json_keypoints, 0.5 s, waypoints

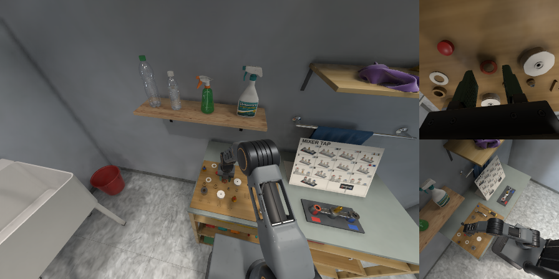R 508 192 48, -1 0 -100, 4 -100 0, 43. Base. Camera 21 185 808, 72 16 -68, 21 -98 0
{"arm": {"points": [509.4, 192.5, 168.0, 507.0, 223.6, 47.9, 509.7, 160.9, 48.0]}, "base": [0.0, 0.0, 0.000]}

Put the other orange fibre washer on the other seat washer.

{"arm": {"points": [508.2, 192.3, 140.5, 506.0, 223.9, 20.6, 508.7, 161.2, 20.4]}}
